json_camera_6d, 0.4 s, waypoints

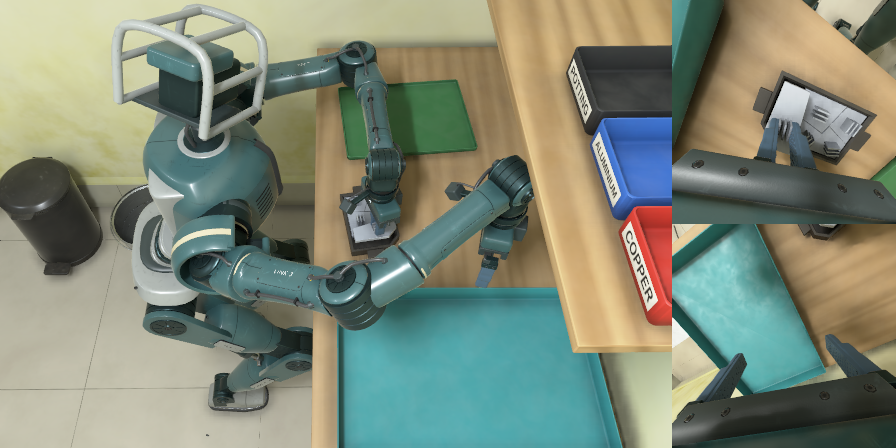R 271 53 1083, 0 57 82, 26 -80 55, 110. L 94 4 1351, 0 58 82, -34 -77 54, 16. Base. Camera 1183, 0 -57 -82
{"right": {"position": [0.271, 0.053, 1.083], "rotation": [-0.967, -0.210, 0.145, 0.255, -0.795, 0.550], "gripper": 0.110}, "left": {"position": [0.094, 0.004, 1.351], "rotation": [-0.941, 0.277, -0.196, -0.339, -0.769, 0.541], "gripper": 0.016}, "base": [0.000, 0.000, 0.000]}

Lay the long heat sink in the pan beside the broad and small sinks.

{"right": {"position": [0.272, 0.053, 1.083], "rotation": [-0.970, -0.196, 0.143, 0.242, -0.797, 0.553], "gripper": 0.110}, "left": {"position": [0.094, 0.013, 1.365], "rotation": [-0.938, 0.283, -0.200, -0.346, -0.768, 0.538], "gripper": 0.001}, "base": [0.000, 0.000, 0.000]}
